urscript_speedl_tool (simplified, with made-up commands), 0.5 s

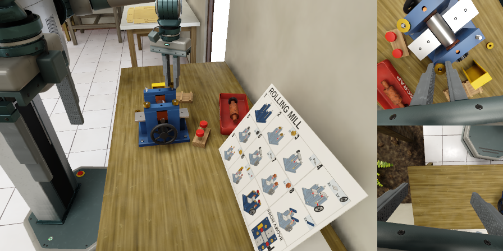R -219 285 316, 0 100 0, 2 0 100, 128. L -61 437 803, 0 100 0, -93 -1 38, 21. Base. Camera 1424, 0 62 79, 100 0 0

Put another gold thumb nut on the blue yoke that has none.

right: speedl(in_tool([0.000, 0.000, 0.000, 0.00, 0.00, 0.00]), a=5)
right: rq_move(0)
left: speedl(in_tool([-0.001, 0.000, 0.004, 0.01, 0.01, 0.40]), a=5)
left: rq_move(222)
set_base([0.000, 0.000, 0.000])
